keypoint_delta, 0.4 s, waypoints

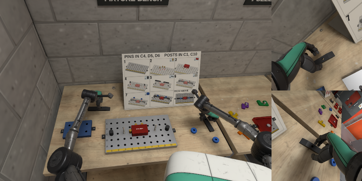R 466 850 609, 0 100 0, 98 0 22, 38, tips 15 21 124, 23 73 125, 6 74 125, -10 40 66, -21 39 59. L -195 826 683, 1 100 0, 4 0 -100, 41, tips 15 -18 124, 24 -74 125, 6 -75 125, -10 -40 66, -22 -39 59. Base. Camera 888, 3 71 70, 100 -4 0

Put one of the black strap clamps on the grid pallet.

R500499500495501500504501501t500497500i500502500m500502500r500500501l500501501 L494521502498500497497498506t500501500i500499500m500499500r500500501l500500499
